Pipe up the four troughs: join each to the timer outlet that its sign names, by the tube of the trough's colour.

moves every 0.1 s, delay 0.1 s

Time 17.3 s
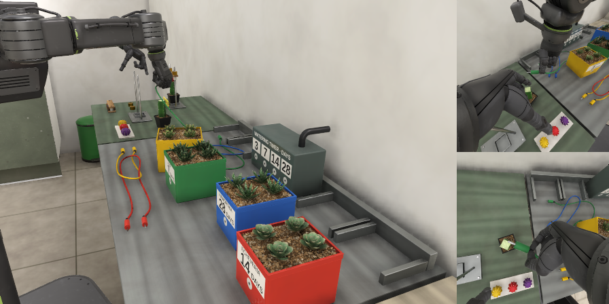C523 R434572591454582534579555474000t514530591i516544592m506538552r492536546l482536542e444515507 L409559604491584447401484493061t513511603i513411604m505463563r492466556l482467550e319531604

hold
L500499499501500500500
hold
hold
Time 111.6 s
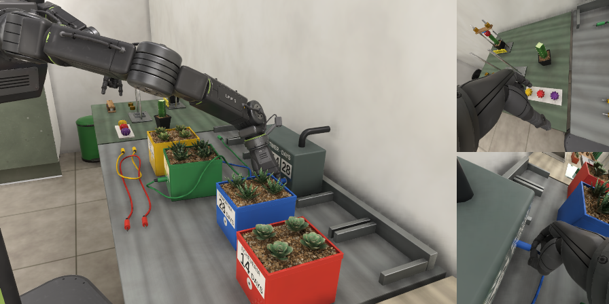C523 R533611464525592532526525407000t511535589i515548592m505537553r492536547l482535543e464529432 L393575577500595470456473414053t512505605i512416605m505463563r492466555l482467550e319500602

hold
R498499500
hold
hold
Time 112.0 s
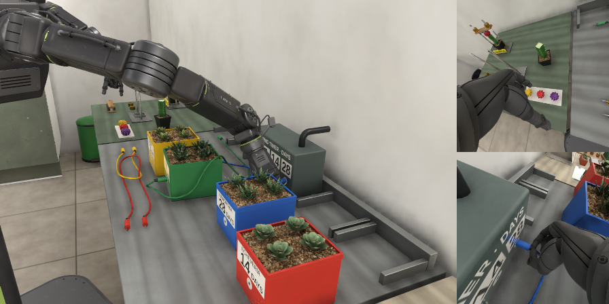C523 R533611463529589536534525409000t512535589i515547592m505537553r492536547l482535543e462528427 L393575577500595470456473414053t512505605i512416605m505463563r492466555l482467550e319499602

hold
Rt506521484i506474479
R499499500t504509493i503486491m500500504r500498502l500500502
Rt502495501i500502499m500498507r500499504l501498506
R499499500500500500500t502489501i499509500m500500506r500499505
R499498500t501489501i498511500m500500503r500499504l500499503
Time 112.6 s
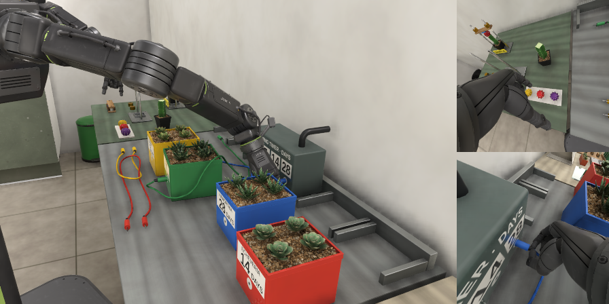C523 R533611463529589536534525410000t513532590i516547591m505537556r492535549l482534545e462528427 L393575577500595470456473414053t512505605i512416605m505463563r492466555l482467550e319499602

R498497499t501490500i499509500m500500502r500500502l500500501
R497492498t500496500i500503500m500500502r500500502l500500502
R495486495t499500500m500500503r500500502
R494477492t500502500i500499500
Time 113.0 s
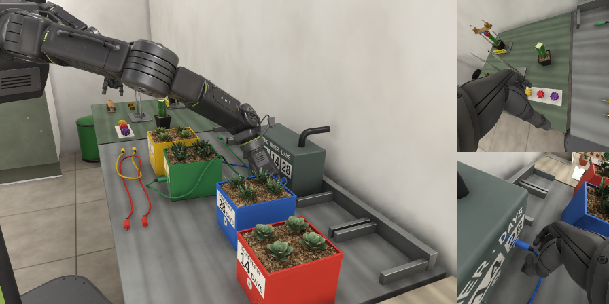C523 R533610463528589536534525409013t515521590i514557591m505536560r492534553l482533548e462528426 L393575577500595470456473414053t512505605i512416605m505463563r492466555l482467550e319499602

R492471492i500499500r500500502
R489469500499496501500t500501500
R487471511498491502500r500500501
R484480524496484503500
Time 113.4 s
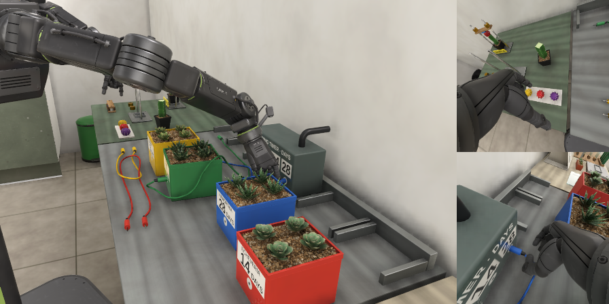C523 R531601461528589536535525410011t515523590i515556591m505536562r492534555l482533550e460524420 L393575577500595470456473414053t512505605i512416605m505463563r492466555l482467550e319499602

R482488532495480503500
R479495536494478503500
R478498537494478503500
R477499537494478503500e507498513
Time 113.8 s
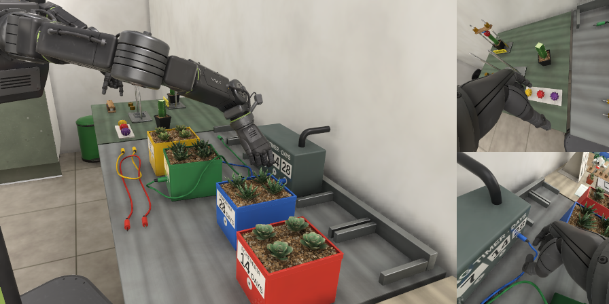C523 R524596470517592535553522418011t514523590i515556591m505536562r492534555l482533550e459523420 L393575577500595470456472414053t512505605i512416605m505463563r492466555l482467550e319499602

R478499537494478503500e507498514
R478498538494478503500
R477499538494478503500
R477498538493478502500
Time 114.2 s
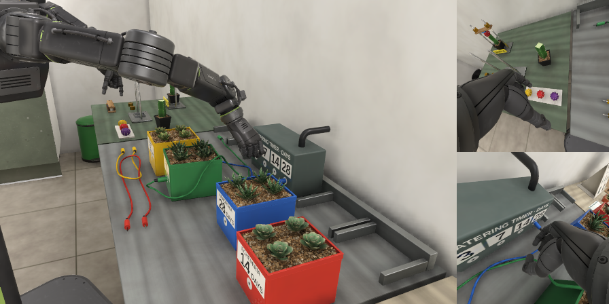C523 R516596483505595531572518433011t514523590i515556591m505536562r492534555l482533550e462523424 L393575577500595470456473414053t512505605i512416605m505463563r492466555l482467550e319499602

R477499538493477501500
R477499538493477500500
R477499539493478500500
R477499538493478500500
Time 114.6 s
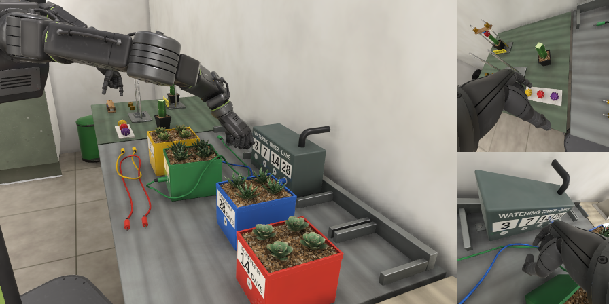C523 R508596497496597523588514454011t514523590i515556591m505536562r492534555l482533550e464524430 L393575577500595470456473414053t512505605i512416605m505463563r492466555l482467550e319499602

R477499539493478500500
R476499539494478499500
R476499539494478498500e506500528
R476499538494478498500
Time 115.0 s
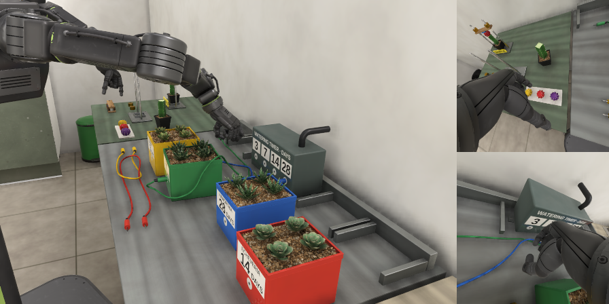C523 R500596510492599512597511478011t514523590i515556591m505536562r492534555l482533550e466525439 L393575577500595470456473414053t512505605i512416605m505463563r492466555l482467550e319499602

R476500538493478497500
R475501539493478497500
R475502539494478496500
R475503539495478496500
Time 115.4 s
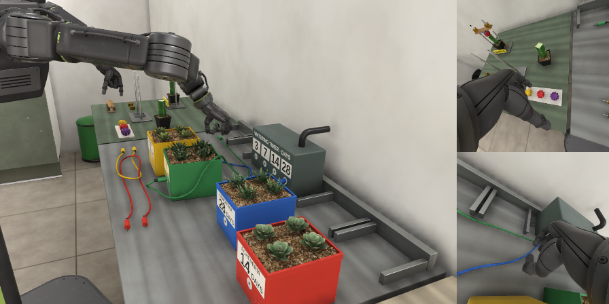C523 R492597523493600502600507504011t514523590i515556591m505536562r492534555l482533550e468525449 L393575577500595470456473414053t512505605i512416605m505463563r492466555l482467550e319499602

R475504539495478496500e500501533
R475504539495478496500
R475505538495478495500
R476509533496480495500
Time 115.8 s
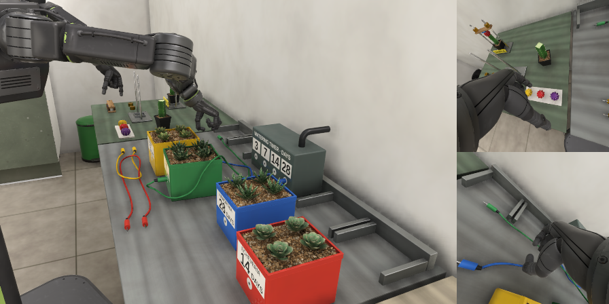C523 R483598537499600494595503530011t514523590i515556591m505536562r492534555l482533550e468526461 L393575577500595470456473414053t512505605i512416605m505463563r492466555l482467550e319499602

R479513526497484496500
R485515515498490497500
R490515506
R495510500
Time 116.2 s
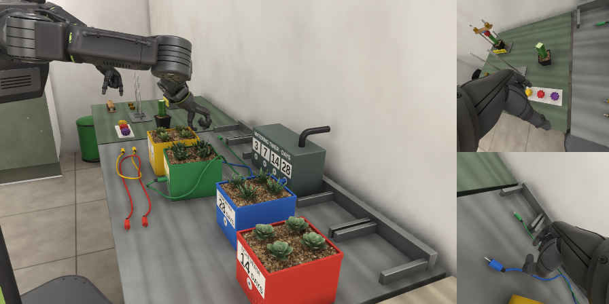C523 R476602547506599489587500549011t514523590i515556591m505536562r492534555l482533550e466529470 L393575577500595470456473414053t512505605i512416605m505463563r492466555l482467550e319499602

R498505498
hold
R499501499
hold
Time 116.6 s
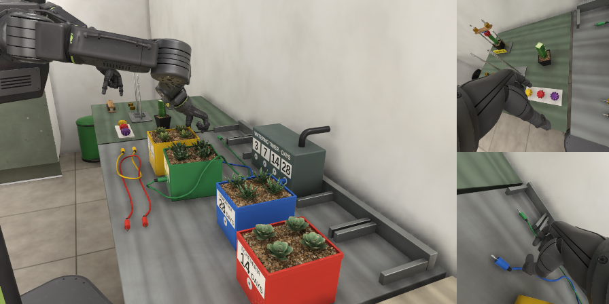C523 R475605547506599489587500550011t514523590i515556591m505536562r492534555l482533550e465531471 L393575577500595470456473414053t512505605i512416605m505463563r492466555l482467550e319499602

hold
hold
R494504498
R488510497499500499500
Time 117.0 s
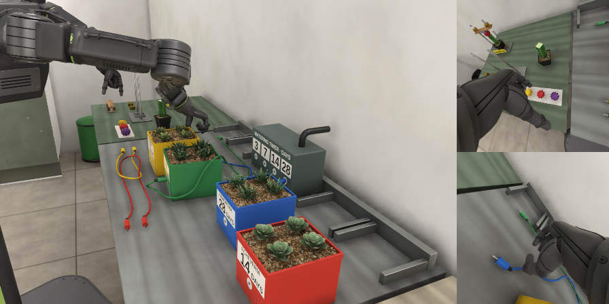C523 R475606547506599489587500550011t514523590i515556591m505536562r492534555l482533550e465531471 L393575577500595469456473414053t512505605i512416605m505463563r492466555l482467550e319500602

R482516495498500499500e496508509
R481519495498501499500e495510511
R483520495498501499500e495510510
R486520497
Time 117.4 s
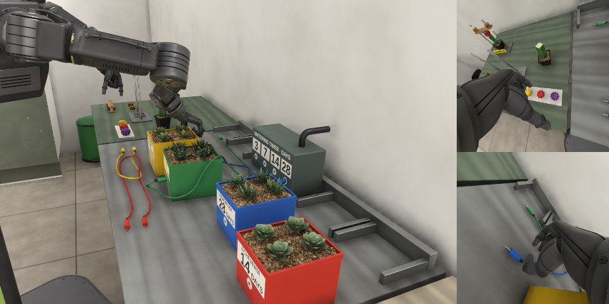C523 R470611545507599487587500549011t514523590i515556591m505536562r492534555l482533550e464533473 L393575577500595470456473414053t512505605i512416605m505463563r492466555l482467550e319499602

R491519498
R495516499
R498511500
R499507500
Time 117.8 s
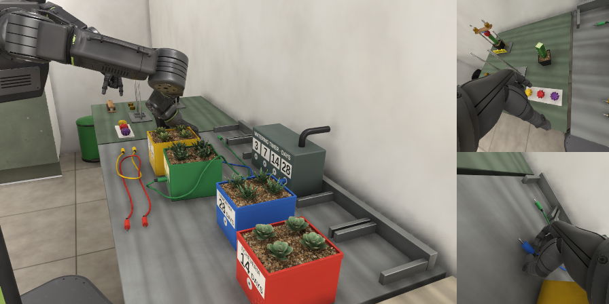C523 R467618545508599487587500549011t514523590i515556591m505536562r492534555l482533550e463537475 L393575577500595470456473414053t512505605i512416605m505463563r492466555l482467550e319499602

hold
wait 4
R500500498
Ri499500501
hold
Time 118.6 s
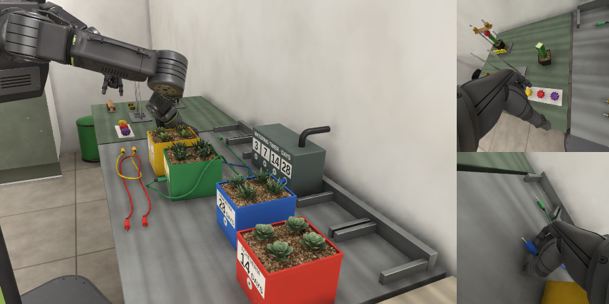C523 R467619545508599487587500549011t514523590i515556591m505536562r492534555l482533550e462538475 L393575577500595469456473414053t512505605i512416605m505463563r492466555l482467550e319499602

Ri499500501
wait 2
Rt500505500i500495500
R500499499
hold
R499499499i500495500
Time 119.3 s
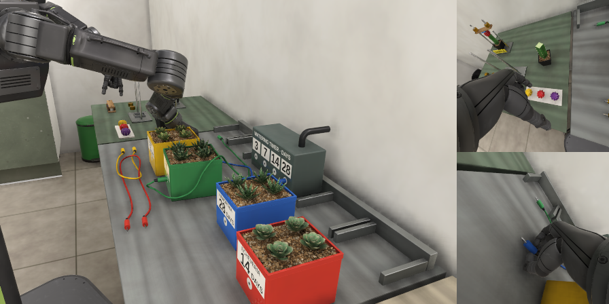C523 R467619545508599487587500549006t514526590i515553592m505536562r492534555l482533550e462538475 L393575577500595469456473414053t512505605i512416605m505463563r492466555l482467550e319499602

Ri500495500
Rt500497500i500499500
Rt501501498i501497498m500500499r500500499l500500499
Rt501506496i501494496m500500497r500500497l500500498
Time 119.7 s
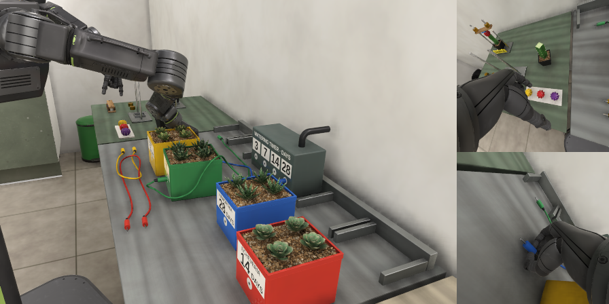C523 R467619545508599487587500549004t514527591i515550592m505536562r492534555l482533550e462538475 L393575577500595469456473414053t512505605i512416605m505463563r492466555l482467550e319499602

Rt501509496i502491495l501500498
Rm500500497l501500498
R499498500t501512495i502489494m500500497r500500498l501500498
R499493500t503520489i504482488r500500498
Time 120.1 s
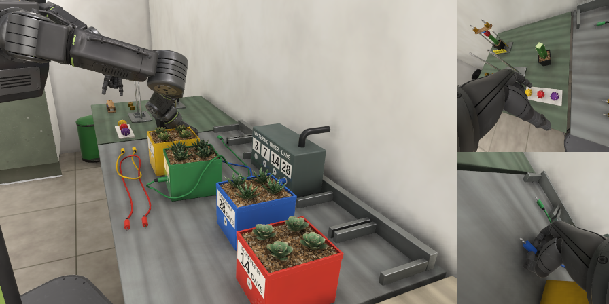C523 R467619545508599487587500549002t515528589i516548591m505537559r492534553l482533548e462538475 L393575577500595469456473414053t512505605i512416605m505463563r492466555l482467550e319499602

R500486500t504525483i504477482m500500497r500500498l500500498
R505475500i504477481r500500498l500500498
R511465500t505525483i505476479m500500497r500500498e507479494
R524457500r500500498l500500498e508474491
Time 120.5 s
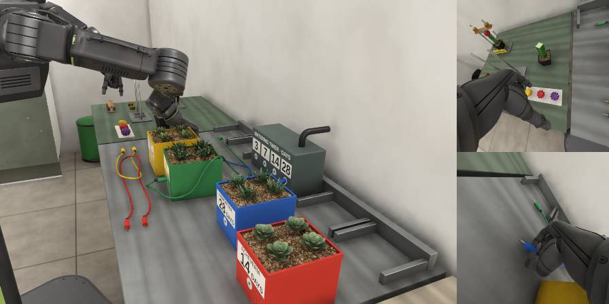C523 R467615545508599487587500549000t514530589i516548591m505537556r492534551l482533546e463536474 L393575577500595469456473415053t512505605i512416605m505463563r492466555l482467550e319499602

R536453496r500501498l500501498e509471484
R543458483500501500500m500501498e509474472
R543466467500502500500
R540475452
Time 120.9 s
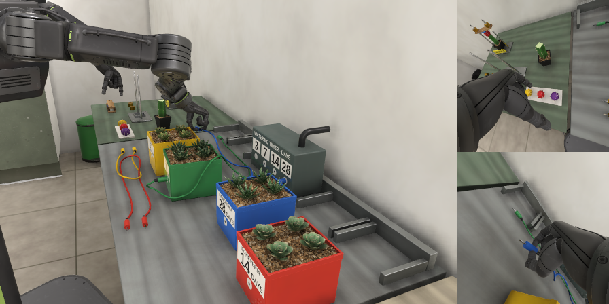C523 R478600544508599487587500549000t513530589i516548591m505537554r492534548l482534543e467527468 L393575577500595469456472415053t512505605i512416605m505463563r492466555l482467550e319499602

R536481444499502500500r499501499l500501499
R533486440499502500500
R531488439499502500500e495490447
R530489439500502500500e491490447
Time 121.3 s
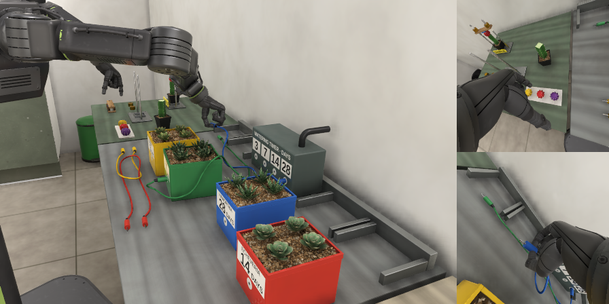C523 R492593526507599486588500547000t513530589i516548591m505538553r491535547l482535543e468522449 L393575577500595469456473415053t512505605i512416605m505463563r492466555l482467550e319499602

R530489438500502500500
R528489437500503500500
R526490436499503499500
R523490436499503499500
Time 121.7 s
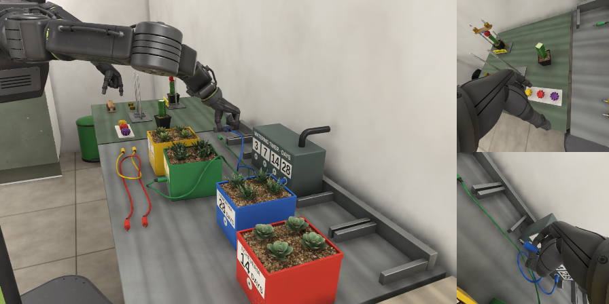C523 R503589505507599486589500545000t513530589i516548591m505538553r491535547l482535542e464519430 L393575577500595469456472415053t512505605i512416605m505463563r492466555l482467550e319499602

R520491435499503499500
R516492433500504500500
R511493432500504500500
R503495432499505500500
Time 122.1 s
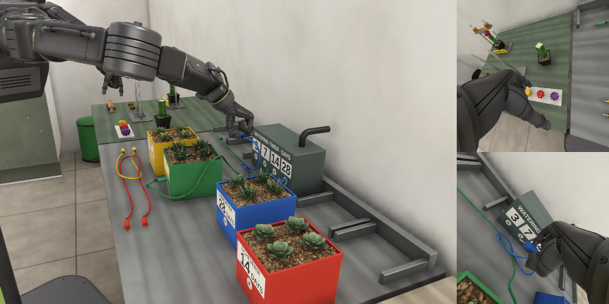C523 R511586482507599485591500541000t513530589i516548591m505538553r491535547l482535542e456519413 L393575577500595469456472415053t512505605i512416605m505463563r492466555l482467550e319499602

R493498433499505499500
R477502438499506499500e459500462
R462505446499506500500t507524484i506475479r500501500e454503462
R449508456499506500500
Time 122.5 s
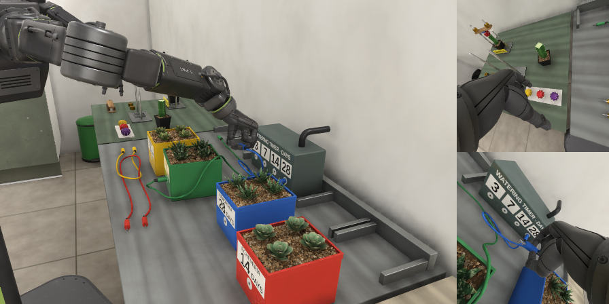C523 R511585458506599485593500536000t513531589i516548591m505538553r491535547l482535542e443518398 L393575577500595469456472415053t512505605i512416605m505463563r492466555l482467550e319499602

R442512465499506500500
R439516471500506500500
R440522475500506501500e458499480
R446530478500506501500e466504486 Le501501500
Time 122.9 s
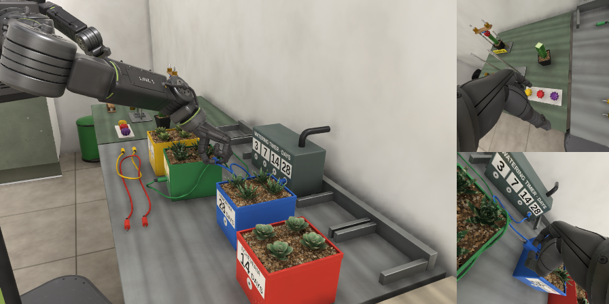C523 R492589444506598483596499529000t515530589i515548591m505538553r491536547l482535542e426518387 L393575577500595470456473414053t512505605i512416605m505463563r492466555l482467550e319499602

R454537482499506501500e476509491
R466541487499506500500
R476542492499505500500e504512502
R484539495e517506507
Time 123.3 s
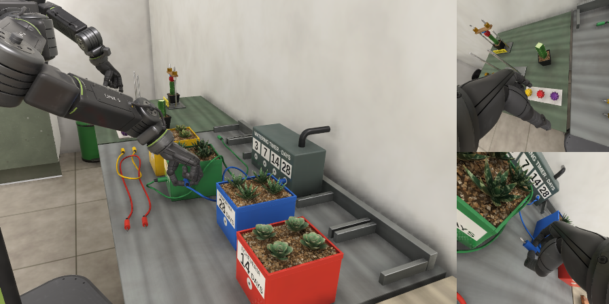C523 R476601437504598483598499522000t515530589i515548591m505538553r491536547l482535542e416521383 L393575577500595470456473414053t512505605i512416605m505463563r492466555l482467550e319500602

R490535496500502501500e523501509
R494528498e527497511
R496522499e527496512
R498515500e522496510
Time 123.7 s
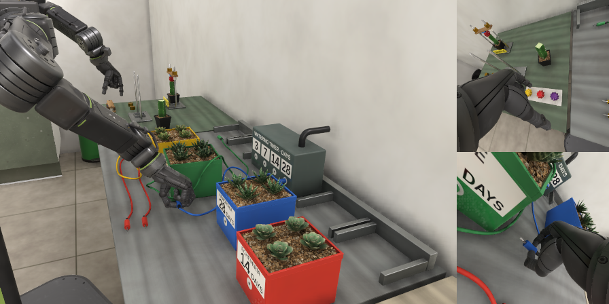C523 R472614435503598482598500519000t515530589i515548591m505538553r491536547l482535542e423523385 L393575577500595470456473414053t512505605i512416605m505463563r492466555l482467550e319500602

R498509500e516497508
R499504500
hold
hold
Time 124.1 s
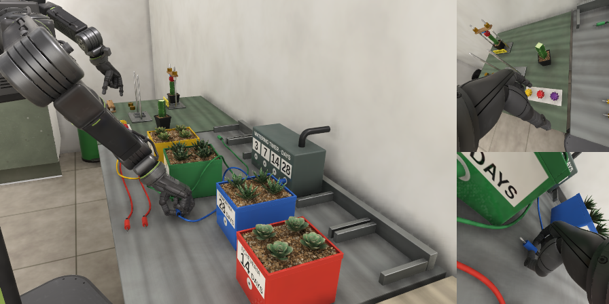C523 R471619435503598482598500519000t515530589i515548591m505538553r491536547l482535542e429521388 L393575577500595470456473414053t512505605i512416605m505463563r492466555l482467550e319500602

hold
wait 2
R498499500t504524485i507475478
hold
hold
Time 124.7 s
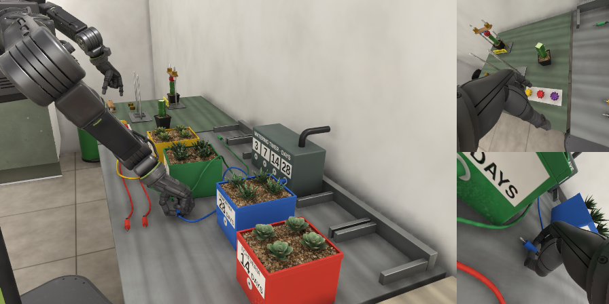C523 R471619435503598482598500519000t515530589i515548591m505538553r491536547l482535542e429521389 L393575577500595470456473414053t512505605i512416605m505463563r492466555l482467550e319500602

hold
R500499500t503519489i505480484
Rt501507497i502492496e505496502
R500499499t500499500i500500501
Rt500499500i499501500e506495503
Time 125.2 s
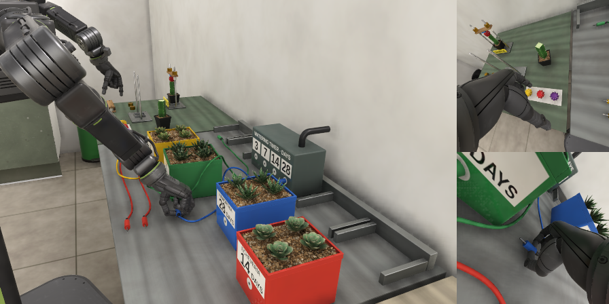C523 R472619435503598482598500518001t515529590i516549592m505538553r491536547l482535542e430521389 L393575577500595470456473414053t512505605i512416605m505463563r492466555l482467550e319500602

Rt500499499i499502499
R499497500t500499499i499502499e505496503
R500493498t500495500i499506499m500500502r500499501l500500501e501493500
R500487496t500494501i499506500m500499505r500500503l501498502e496490497
